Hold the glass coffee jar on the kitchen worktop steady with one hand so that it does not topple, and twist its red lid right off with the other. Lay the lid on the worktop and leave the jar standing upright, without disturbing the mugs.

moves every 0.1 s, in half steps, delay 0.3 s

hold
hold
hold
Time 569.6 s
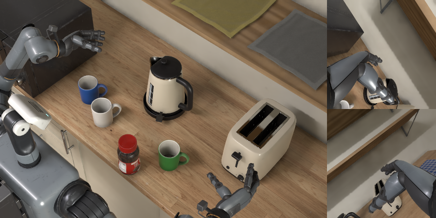C551 R551801433491520598599488511096t517487622i529606624m506607625r482607621e491878387 L445804568598517495501467406096t517513622i529394624m506393625r482393621e344858554

hold
hold
hold
hold
R500500500
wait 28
Re492498503 Le496498494
L500502500
Re487496505 Le492496489
R500502500e484494506 Le489494486
Re480490508 Le488492483
Re479490508 Le489494481
Re479488508 Le487492481
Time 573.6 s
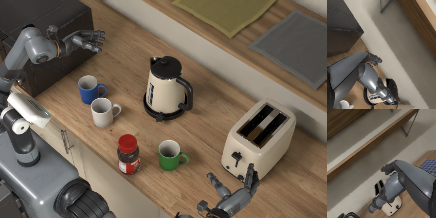C551 R551801433492520598599488511096t517487622i529606624m506607625r482607621e490877387 L445805568598517495501467406096t517513622i529394624m506393625r482393621e343858553

Re476486508 Le484490477
Re473484509 Le483488474
Re472482511 L498502499e482486472
Re471480510 Le481484471
Re471478510 Le482482472
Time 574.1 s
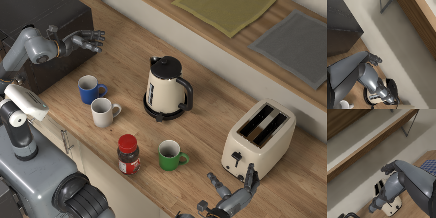C551 R551801433492520598599488511096t517487622i529606624m506607625r482607621e484874389 L445804568598517495501467406096t517513622i529394624m506393625r482393621e339855547

R500500500e471478510 Le483482470
Re472476511 Le483480470
Re472476511 Le483478470
Re472474511 Le483478470
R499500502e472474511 Le483476470
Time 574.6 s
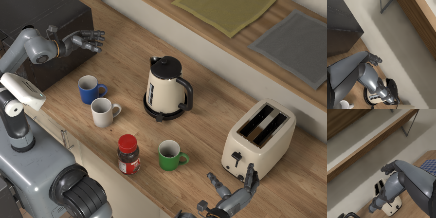C551 R551801433492520598599488511096t517487622i529606624m506607625r482607621e476869392 L445805568599517495501467406096t517513622i529394624m506393625r482393621e334851539

Re472472511 Le483474470
R500498500e472470511 Le483472470
Re472470511 L498502499e483470470
Re474470512 Le485470471
R500500500e475470510 Le487470472
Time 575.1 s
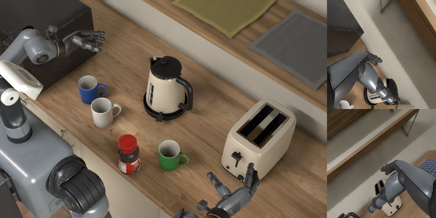C551 R551801433491520598599488511096t517487622i529606624m506607625r482607621e469861395 L445804568599517495501467406096t517513622i529394624m506393625r482393621e330844531

Re478470509 L500500500e490470475
Re482474509 Le492474480
R500498500e486480507 L500500500e493480486
Re489484504 Le496484489
hold
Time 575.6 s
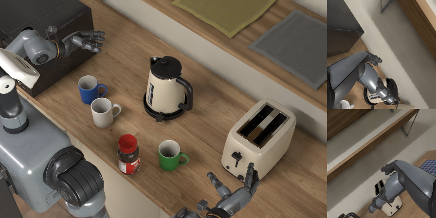C551 R551801433492520598599488511096t517487622i529606624m506607625r482607621e462853398 L445804568599516495501467406096t517513622i529394624m506393625r482393621e326836523

Re495490502 Le498490495
L500498500
hold
hold
hold
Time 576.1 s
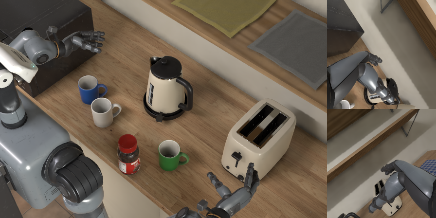C551 R551801433491520598599488511096t517487622i529606624m506607625r482607621e459849400 L445805568599516495501467406096t517513622i529394624m506393625r482393621e325832520

hold
hold
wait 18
R490510511496504503500 L504504482514508502500t500496501i500504501m500504500r500505500
R475522524493508505500e453502491 L510510465529518505500i500502501m500501500
R459534536488510506500e423496466 L514514447543526507500t500484504i499509503m500505501
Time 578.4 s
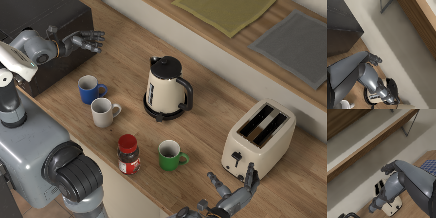C551 R551801433491520598599488511096t517487622i529606624m506607625r482607621e459848400 L445804568599516495501467406096t517513622i529394624m506393625r482393621e325832520

R452536539488510503500e409484439 L517514437551532509500t500499500i500501500m500503500
R468520525491508500500e427456388 L513510451539526506500
R483510512e452418340 L507506472521514503500
R495514502497504501500e471374320 L506504483512508503500t500502500i500499500
R503510493496508500500e494324322 L507502486510508503500
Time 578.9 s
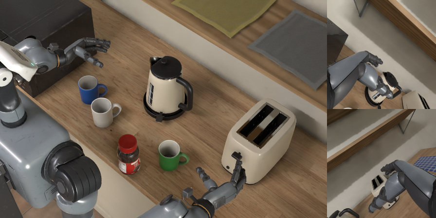C551 R543809441498528596600492504096t517487622i529606623m506607625r482607621e444847393 L448808556595526482482500402089t517505624i528400625m506398625r482398621e317826520

R491510505497502501500e525274341 L504502487510508503500
R475518519503496504500e537298398 L503504488510508503500
R477516520e526390459 L503504490511508501500
R484508515500498500500e508470493 L504504491511506501500
R489506510e498498499 L506502487510506503500
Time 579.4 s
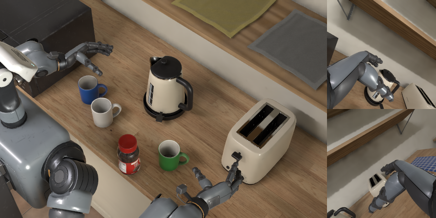C551 R541812442501533595600493502096t517487622i529606623m506607625r482607621e440807347 L450809551593531478473511404093t517508623i529398625m506398625r482398621e314820522

R489508508498500499500e497506501 L506502483512508503500
R484512510e491516505 L507502477516512503500
R469522523496502498500e485528508 L512504461531522506500
R454532536492500498500e480536510 L518510444544534510500e501438554
R441542545493498497500e476538513 L521512433551540513500e511430565
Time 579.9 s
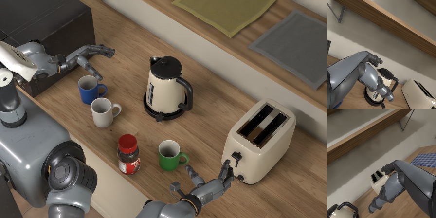C551 R536815446499533594600493503096t517487622i529606623m506607625r482607621e443794343 L451810547590535475466521408093t517508623i529398625m506398625r482398621e313817525

R439542544495494496500 L524510427553542514500
R441542540495492497500 L524510427551544513500
R445538536496490498500 L522510431549542513500
R450536531496490498500 L520512439547538513500
R453534529498488499500 L519510442542536514500
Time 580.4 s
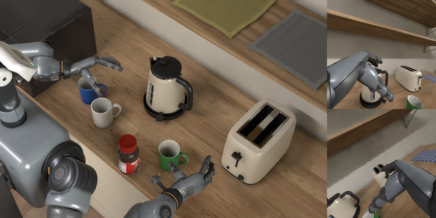C551 R522826455499538592599491505096t517487622i529606623m506607625r482607621e437803346 L456814530575557467436550441093t517508623i529398625m506398625r482398621e316801539

R456530528500488500500 L516510448538534514500
R454530527500488500500 L519512447536534513500
R452530526501486503500 L520514445536536513500
R450532525501484503500 L520516443537538515500
R445536527502482505500 L523520438542544518500e604446532
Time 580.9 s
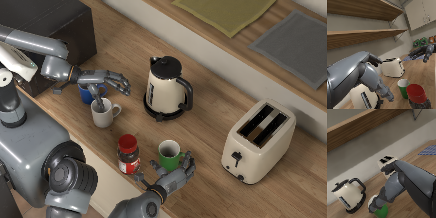C551 R508835464490540591598490514096t517487622i529606623m506607625r482607621e433809349 L460818514556578473417555489093t517508623i529398625m506398625r482398621e331780556

R442536528504482506500 L523524438545546517500e613452523
R459524520504486506500 L516520457532534513500e583468511
R478512509503490504500 L507512477514518507500e546482502
R482506505501494503500 L503506484509512504500e536476499
R484506506501494503500 L502504486507510503500e537460496
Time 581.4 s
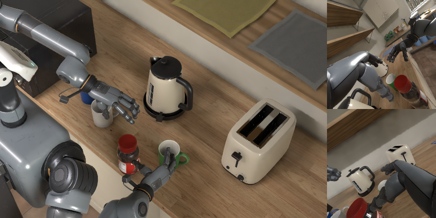C551 R493845471475537590596494529096t517487622i529606623m506607625r482607621e433811350 L465824499535593488416537540093t517508623i529398625m506398625r482398621e357767565

R486508507501494503500 L505506485508512502500e545436488
R488510506501496503500 L507508481509512504500e555414478
R488508506503496504500 L507508477508512506500e570384456
R487508505503494504500 L508506484509512504500e582358422
R480508506502492505500 L509508491514514502500e595346384
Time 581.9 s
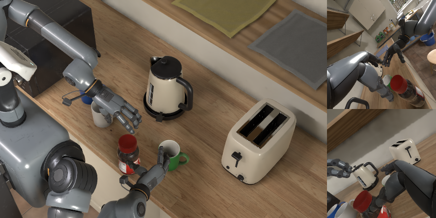C551 R488847473469535589594496534096t517487622i529606623m506607625r482607621e435810350 L466826495530595492421530553093t517508623i529398625m506398625r482398621e369757564

R476510508502490505500 L509512491517516506500e589378374
R482510505503492504500 L505512489512514508500e558434410
R492504503
L499500502502502501500
hold
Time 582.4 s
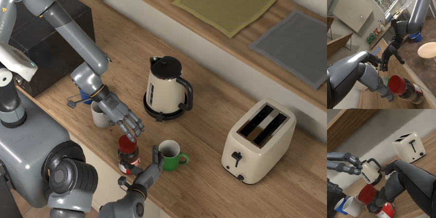C551 R483849475462531587591499540096t517487622i529606623m506607625r482607621e438811350 L468829491525597499427519566093t517508623i529398625m506398625r482398621e392722541

L496500503
hold
hold
R502502496 L502500496
L501500498
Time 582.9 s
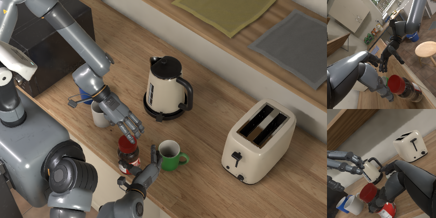C551 R482850476461531587591499541096t517487622i529606623m506607625r482607621e439811350 L468830491524597500428518567093t517508623i529398625m506398625r482398621e395719536

R500500500
hold
hold
hold
hold
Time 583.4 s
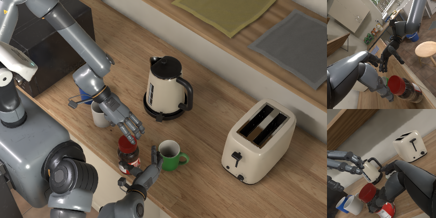C551 R482850475461531587591499541096t517487622i529606623m506607625r482607621e439811350 L469830491524597500428518567093t517508623i529398625m506398625r482398621e395719536

hold
hold
hold
hold
hold
hold
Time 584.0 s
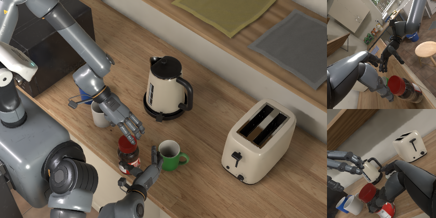C551 R482850475461531587591499541096t517487622i529606623m506607625r482607621e439811349 L469830491524597500428518567093t517508623i529398625m506398625r482398621e395719536

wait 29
R493512510
R485526522 L500502500
R479538530 L503512499501500507500
R477548535 L504524500500500513500
R476552537 L510534498500500518500
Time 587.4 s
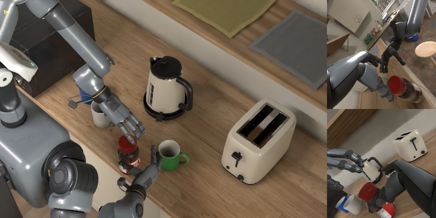C551 R481852476461531587591499541096t517487622i529606623m506607625r482607621e438812350 L469830490524597500428518567093t517508623i529398625m506398625r482398621e395719536

R478550536 L510542498500500522500
R481546535 L507548499501500525500
R482542533t500502501i500498501m500497500r500497500 L504550500502500523500
R485534526t500504501i500496501m500495500r500495500 L502548501500500513500
R489526519m500495500 L499542502t500498501i500502500m500503500r500503500
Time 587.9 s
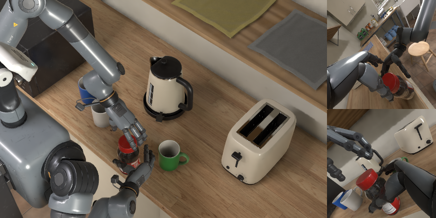C551 R475865486461531587591499541096t517487622i529606623m506607625r482607621e434824359 L470839490508600500426506567093t517508623i529398625m506398625r482398621e408716521

R494514513t500504501i499495501m500495500r500495500 L498534504t500493500i499508500m500505500r500505500
Rt500508501i499494500m500495500r500495500 L499526502t500491500i499509500m500505500r500505500
Rm500495500r500495500 L501514498t500496500i500503500m500505500r500505500
Ri500496500m500495500r500495500 Lt500497500i500502500m500505500r500505500
Rt500503500i500495500m500495500r500495500 Lt500497500m500501500r500504500
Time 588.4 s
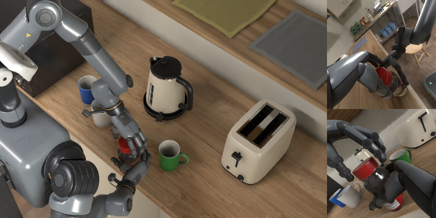C551 R472872492461531587591499541092t517492623i528600625m506601625r483600621e431830366 L470850491499600500426500567083t517503624i528404625m506402625r483402621e419723516

Rt500503500m500495500r500495500 L498498499t500489501i500506500m500502500r500505500
Rt500503500i500496500m500495500r500495500 Lt500498500i500502500m500505500r500504500
Rt500503500i500499500m500495500r500495500 Lt500497500i500503500r500505500
Rt500499500i500501500m500495500r500495500 Lt500504499i500503499m500505500r500505500
Rm500495500r500495500 Lm500505500r500505500
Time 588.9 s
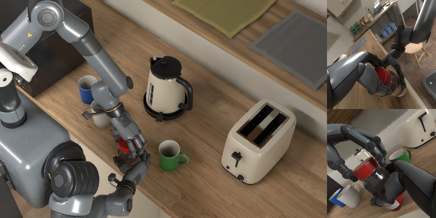C551 R472872491461531587591500541075t517500624i528592625m506593624r483592621e431830366 L470851490500600500426500567070t517495624i527410625m506407625r483409621e419725518

Rm500495500r500501500 Li500504500m500505500r500505500
Rt500514501i499493501m500498500r500499500 Li499506500m500505500r500505500
Rt501530499i499484500m500495499r500497500 Lm500505500r500505500
Rt502541495i498479499m500491499r500495500 Li500505500m500505500r500505500
Rt502538495r500494500 Li500505500m500501500r500505500
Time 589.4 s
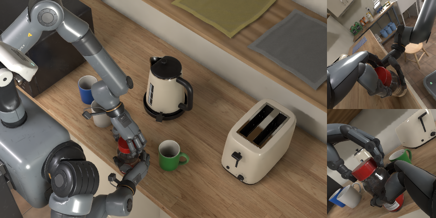C551 R472872491461531587591500541074t517499624i528592625m506587625r484589621e431830366 L470851490500600500426500567067t517499623i527415625m506415625r484416621e419725518

Ri498480499m500488499 Li500505500r500505500
Rm500488498 Li500505500r500505500
Lt500495501i500501500m500501500r500502500
Lt501482500i499508499m500505499r500501500
Lt501468497i499515497m500509498r500504499
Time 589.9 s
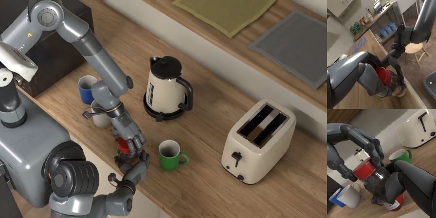C551 R472872491461531587591500541068t517504624i527589625m506587625r484589621e431830366 L470851490500600500426500567062t517499623i526422625m506417625r485424621e419725518

Lt502463494i498520496m500512498r500506499
Li498520495
Lt503463493i498523495m500515497
Li498522495
Lm500514497
hold
Rt504537495
hold
L498500504
R499498502 L499500506
L500500504
hold
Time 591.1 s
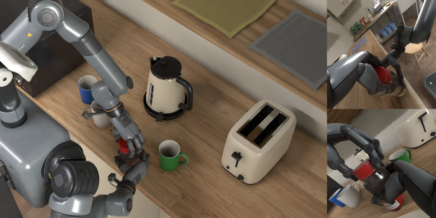C551 R472872491461531587591499541068t517504624i527589625m506587624r484589621e431830366 L470851490500600500426500567055t517493624i526424625m506419625r485425621e419725518

hold
hold
L502500501500486500500
L502500501500472500500
L503502499501466498500
L501502498500466500500
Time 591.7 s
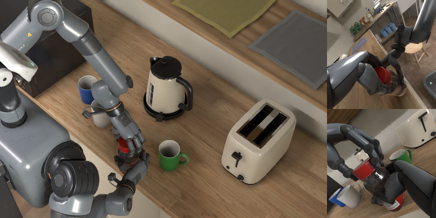C551 R472872492461531587591500541068t517504624i527589625m506587624r484589621e431830366 L470851491500600500426500567055t517493624i526424625m506419625r485425621e419725518

L501502507501464503500t509461493i499518495e434604648
L504502511501452503500
L508502511500432500500t512461493
L510500507501414498500
R502500496 L511500505501402498500e531556499
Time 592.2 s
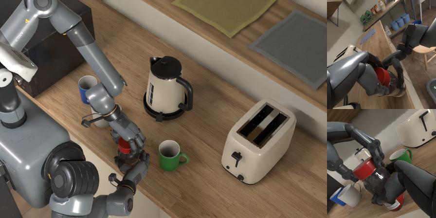C551 R472872491460531586591500542068t516504624i527589625m506587624r484589621e433830366 L470851489499600500411499545054t511494623i526427624m506419625r485424621e409738543

L510500503501400498500e553542477
L509500504501400498500t503462493i498521495r500505499e561540465
L506500505501400498500e562540459
L504500506503400499500e560540453
L503500508503400499500
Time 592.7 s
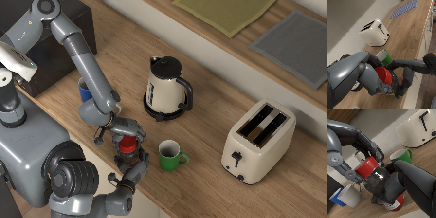C551 R472872492461531587591499541068t517504624i527590625m506587624r484589621e432831366 L472851491499600500405499469055t520493624i526424624m506420625r485427621e411757550

L500500509501400498500t501462493r500505499
L498500508500400500500e535528459
Re494500504 L497500507502402501500e536502453
L497500507503402499500e531486453
L494502508501402498500e522484464
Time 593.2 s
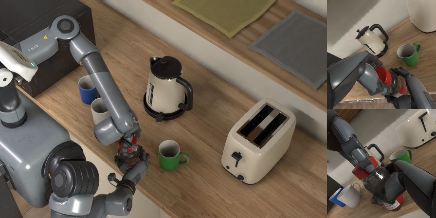C551 R472872492461531587591499541068t517504624i527590625m506587624r484589621e431831366 L473851493500600500470500405055t519493624i526425624m506420625r485427621e425768539

L493500505501402498500e511502481
L493500505500402500500e507510490
L493502505500402500500e497516505
L492502503500400500500e490528522
L491502500500402500500
